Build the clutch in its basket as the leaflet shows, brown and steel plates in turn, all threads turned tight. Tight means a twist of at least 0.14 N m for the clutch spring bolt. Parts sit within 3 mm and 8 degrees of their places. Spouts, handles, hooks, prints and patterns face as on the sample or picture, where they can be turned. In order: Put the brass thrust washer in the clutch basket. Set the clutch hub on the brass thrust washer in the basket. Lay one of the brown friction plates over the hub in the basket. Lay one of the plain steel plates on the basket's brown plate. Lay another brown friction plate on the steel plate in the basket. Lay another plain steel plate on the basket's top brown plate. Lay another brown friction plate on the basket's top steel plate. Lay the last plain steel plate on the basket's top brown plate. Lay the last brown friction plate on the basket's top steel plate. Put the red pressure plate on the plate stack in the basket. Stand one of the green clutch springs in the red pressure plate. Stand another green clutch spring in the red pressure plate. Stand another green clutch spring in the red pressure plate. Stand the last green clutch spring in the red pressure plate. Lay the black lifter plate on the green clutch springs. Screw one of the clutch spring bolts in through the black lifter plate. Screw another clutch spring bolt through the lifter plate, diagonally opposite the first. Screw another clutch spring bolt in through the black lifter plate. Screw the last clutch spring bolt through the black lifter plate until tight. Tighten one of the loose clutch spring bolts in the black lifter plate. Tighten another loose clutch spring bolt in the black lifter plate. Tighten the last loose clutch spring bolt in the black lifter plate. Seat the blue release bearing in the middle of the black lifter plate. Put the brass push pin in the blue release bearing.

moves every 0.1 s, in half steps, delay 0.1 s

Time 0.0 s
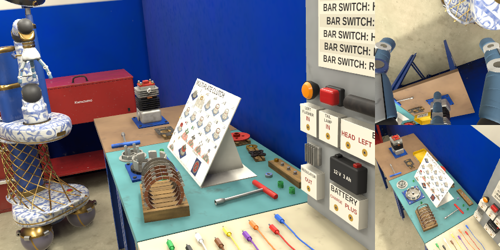C515 R301565768500600499560501580142t500418647i571541647m429541647e265515839

hold
R500496500
R500488500e500490500
R500478500e500476500
R500468500e500464500
R500458500e500458500
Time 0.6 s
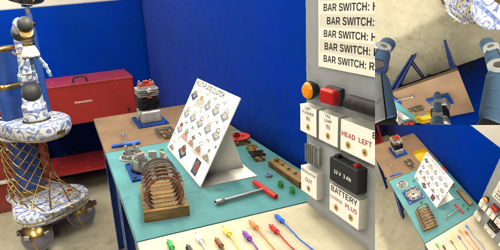C515 R301562768500600499560501580142t500418647i571541647m429541647e265512839

R500448500e500456500
R500446500e501456498
R500452500e500456500
R500456500e500456500
R500458500e500456500
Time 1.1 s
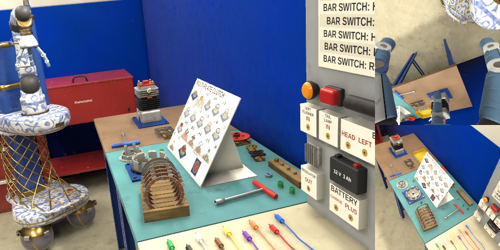C515 R301549768500600499560501580142t500418647i571541647m429541647e265501839

R500456500e500456500
R500456500e500456500
R500454500e500456500
R500456500e500456500
R500458500e500456500
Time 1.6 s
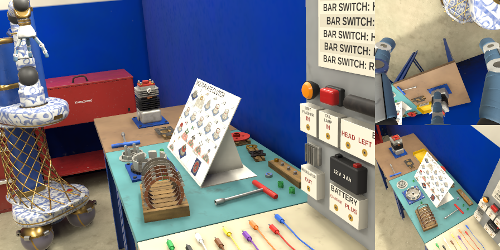C515 R301538768500600499560501580142t500418647i571541647m429541647e265490839

R500458500e500456500
R500458500e500456500
R500456500e500456500
R500454500e500456500
R500456500e500456500
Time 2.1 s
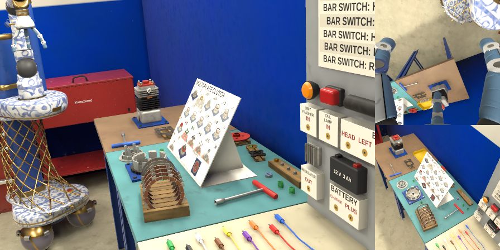C515 R301526768500600499560501580142t500418647i571541647m429541647e265478839

R500456500e500456500
R500458500e500456500
R500462500e500456500
R500470500e500458500
R500482500e500474500
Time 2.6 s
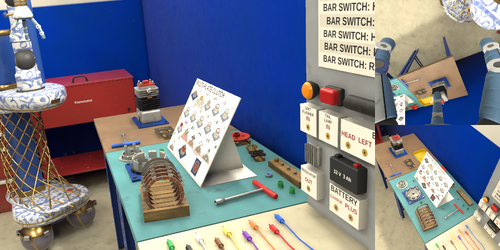C515 R301516768500600499560501580142t500418647i571541647m429541647e265467839

hold
hold
hold
B501499501
B502496502
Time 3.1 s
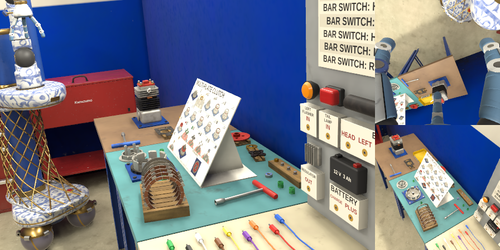C515 R301514768500600499560501580142t500418647i571541647m429541647e265464839

B505493503
R499500498 B507490505
B509486507
B511483508
B513480509
